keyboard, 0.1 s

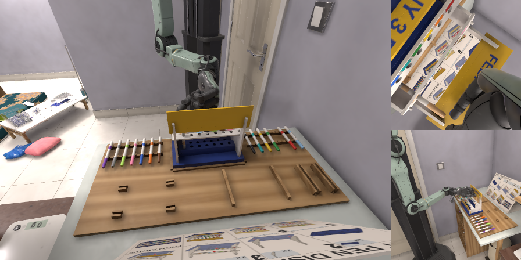R -33 294 468, -74 8 -67, 67 4 -74, 2, tips 19 40 148, 21 72 150, 8 52 87, -13 48 80. Base. Camera 489, -1 62 79, 100 1 0

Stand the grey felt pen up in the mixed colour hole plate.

> a6 r3 s1 i3 l1
